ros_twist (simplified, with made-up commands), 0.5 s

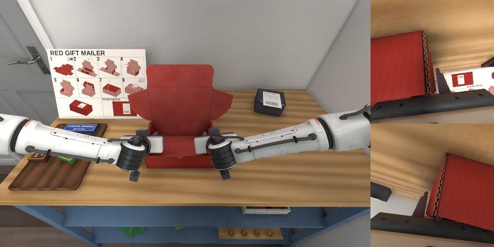R 595 -99 882, 80 -3 -60, -5 99 -12, 29. L 591 135 881, 80 0 -60, 0 100 0, 24. Base. Head 0 44. Camera 151 0 1371, 72 0 -69, 0 -100 0

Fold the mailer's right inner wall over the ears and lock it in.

right_twist: {linear: {x: -0.003, y: -0.006, z: 0.015}, angular: {x: 0.23, y: -0.07, z: -0.11}}
right_gripper: {position: 0.029}
left_twist: {linear: {x: -0.003, y: -0.022, z: 0.162}, angular: {x: -0.02, y: 0.11, z: 0.00}}
left_gripper: {position: 0.024}
cmd_vel: {linear: {x: 0.000, y: 0.000}, angular: {z: 0.000}}
head: {pan: 0.00, tilt: 0.00}
